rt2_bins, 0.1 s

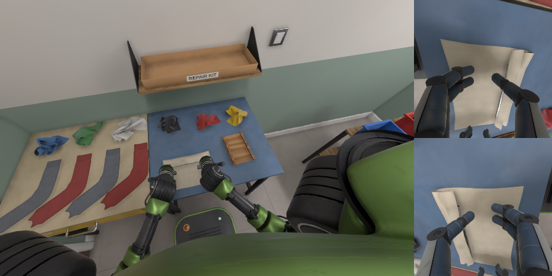R 375 -76 825, 21 0 -98, -98 1 -21, 30, tips 0 -24 146, 12 23 147, -12 23 147. L 374 111 825, 21 0 -98, 98 -1 21, 31, tips 0 24 146, 12 -24 146, -12 -23 146. Base. Camera 98 -16 1604, 51 -12 -85, -23 -97 0

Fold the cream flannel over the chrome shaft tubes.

0 130 129 128 128 128 128 194 128 128 128 128 128 128 128 128 128 130 127 129 128 128 128 193 128 128 128 128 128 128 128 128 128 128 128 128
